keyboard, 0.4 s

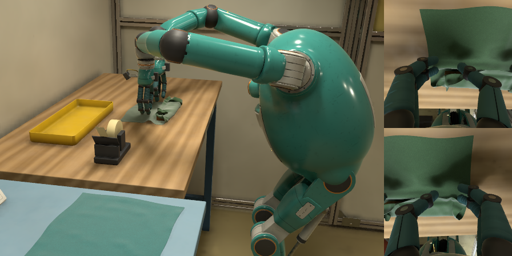R -118 461 1553, 2 100 -1, 18 0 98, 35, tips 0 -27 146, 12 26 147, -12 26 147. L -146 462 1395, 2 100 0, 19 0 98, 35, tips 0 27 145, 12 -25 146, -12 -26 146. Base. Camera 1364, 1 36 93, 100 -3 0

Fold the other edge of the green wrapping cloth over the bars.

R> a71 r19 w33 j1 L> a78 r20 w4 j1 x1
